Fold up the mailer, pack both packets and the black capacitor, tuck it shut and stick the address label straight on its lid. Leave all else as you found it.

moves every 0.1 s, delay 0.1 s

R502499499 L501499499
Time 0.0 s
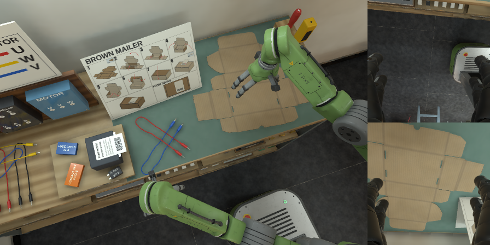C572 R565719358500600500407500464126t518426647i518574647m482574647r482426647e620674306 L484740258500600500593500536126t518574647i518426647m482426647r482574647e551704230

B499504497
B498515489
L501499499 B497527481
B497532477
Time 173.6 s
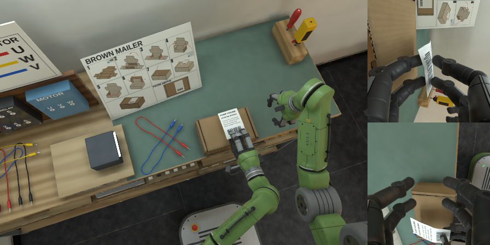C572 R585728335495598520526520406040t519472647i518528646m482528646r482472647e596702254 L549740317473526593493403525009t518511644i518486644m482490644r482511644e507727208

L499514498499501499500t500498500i500502500m500502500r500498500
L499511498t500505503i500497503m500494503r500505503
L500505499499500500500i500496503r500506503
L500501499t500504502
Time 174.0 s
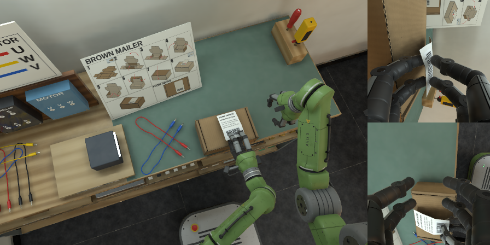C572 R585728335495598520526520406040t519472647i518528646m482528646r482472647e596702254 L549746317474527593493404526007t518511645i518487645m482491645r482510645e507727208

Li500497501m500498500
hold
Li500499500m500498500
hold
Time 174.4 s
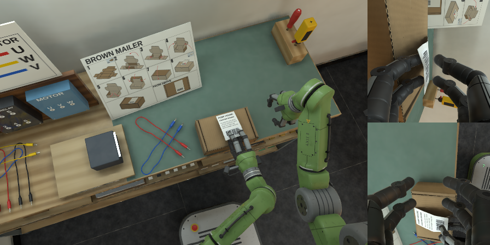C572 R585728335495598520526520406040t519472647i518528646m482528646r482472647e596702254 L549747317474527592493404526014t518514647i518484647m482486646r482515647e507727208

L499500498
Lm500497501
L499500498
hold
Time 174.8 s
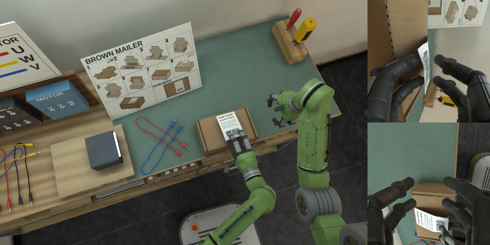C572 R585728335495598520526520406040t519472647i518528646m482528646r482472647e596702254 L549747317474527592493404527014t518515647i518484647m482486646r482515647e507727208

hold
R483504499498500500500t500506500i500495500m500495500r500506500
R467510500496500499500t500512500i500489500m500489500r500512500
R459513501495500498500t500511500i500488500m500489500r500512500 Li500500499m500497500
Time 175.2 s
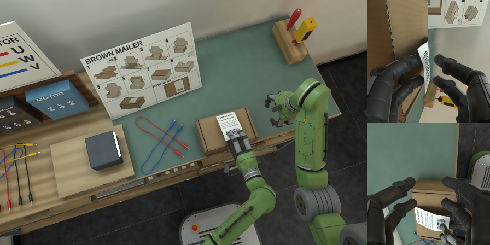C572 R581729335495598518526519405034t519476647i518526646m482526646r482475647e596702255 L549747317474527592493404527014t518515647i518484647m482486647r482515647e507727208

R459513501495500498500t500506500i500495500m500495500r500506500
R460513500495500499500t500502500i500496500m500495500r500504500
R460513500495500499500t500506498i500493498m500493498r500508497 Lm500496501
R460512500495500499500t500501500i500498500m500499500r500501500
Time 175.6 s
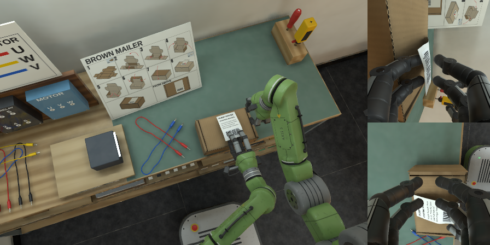C572 R564735335498599510526510404016t519485647i518517646m482516646r482484647e589701261 L549747317474528592493404527013t518515647i518485646m482486646r482515647e507727208

R460512500495499499500t500499500m500500501
R462513500495499499500m500501501
R467514500496500499500r500499500 L499500499i500499501m500495502
R477517500497500500500
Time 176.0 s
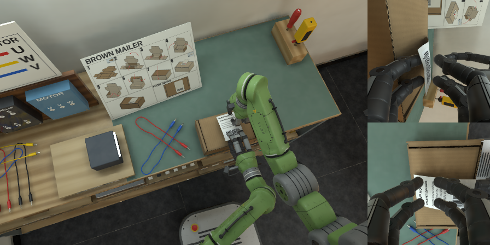C572 R548741336500600502527502404014t519485647i518515646m482515647r482485647e581700267 L549747317474528592493404527013t518515647i518485646m482486646r482515647e507727208

R489520500
R496518499
R500514499 Lm500497500
R501511499
